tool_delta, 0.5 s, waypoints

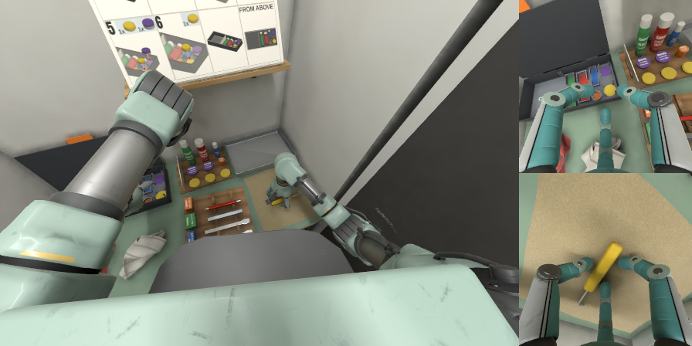R 91 715 360, 1 100 0, -36 0 93, 43, tips 0 -30 147, 26 15 146, -25 15 146. L -402 517 298, -27 65 71, 85 -20 49, 39, tips 0 28 147, 24 -14 146, -24 -14 146. Base. Head -5 55. Camera 1532, 0 82 57, 100 0 0

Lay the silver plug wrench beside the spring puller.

R501499497500500500504t500498500i502501500m497501500 L500500500500500500500t500500500i500500500m500500500 B500500500
